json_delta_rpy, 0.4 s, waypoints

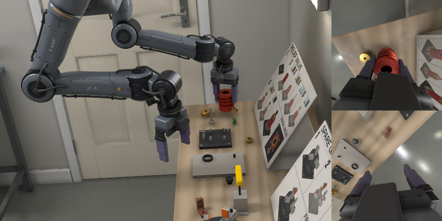R 221 -270 183, 0 0 -100, -57 -82 0, 94. L 385 218 72, 0 0 -100, 92 -40 0, 60. Base. Camera 366 -1561 1043, -11 87 -49, 99 6 -11

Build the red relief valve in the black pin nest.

{"right": {"position": {"x": 0.3, "y": 0.1, "z": -0.1}}, "left": {"position": {"x": -11.5, "y": -50.2, "z": 9.7}, "rotation": {"roll": -0.1, "pitch": 0.2, "yaw": -36.6}, "grip": 0.54}, "base": {"forward": 0.0, "left": 0.2, "turn_left": 0.0}}
